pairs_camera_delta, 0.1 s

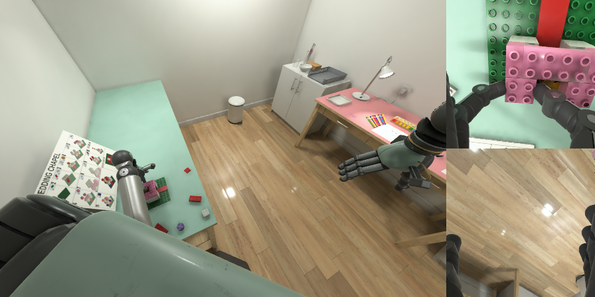R 448 92 449, 0 66 75, -94 -26 22, 126, tips 0 -75 145, 23 74 147, 0 74 147, -23 74 147. L -421 195 799, 0 65 76, 45 68 -58, 25, tips 0 22 144, 23 -84 143, 0 -21 146, -23 -81 144. Base. Head 20 49. Camera 799, 0 -66 -75

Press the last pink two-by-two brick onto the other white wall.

R: position x=+0 y=+0 z=+1 rotation rx=+0.0 ry=+0.0 rz=+0.0 index index_x=+0 index_y=+0 index_z=+0 middle middle_x=+0 middle_y=+0 middle_z=+0 ring ring_x=+0 ring_y=+0 ring_z=+0 | L: position x=+0 y=+0 z=+1 rotation rx=-0.2 ry=+0.1 rz=-0.1 grip=-12 thumb thumb_x=+0 thumb_y=+1 thumb_z=+0 index index_x=+0 index_y=-1 index_z=-1 ring ring_x=+0 ring_y=+0 ring_z=+0 | base forward=+0 left=+0 turn_left=+0.0
